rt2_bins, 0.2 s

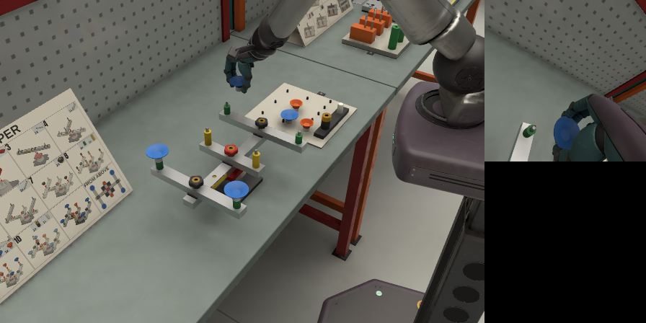R 584 -138 178, 3 -2 -100, 85 -52 3, 22, tips 15 25 123, 24 65 124, 7 59 124, -10 43 56, -22 42 51. Base. Camera 165 952 909, 27 -71 -65, -94 -35 0

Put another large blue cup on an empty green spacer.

0 136 140 118 127 127 120 236 127 123 129 128 130 129 128 130 128 128 128 128 128 128 128 128 128 128
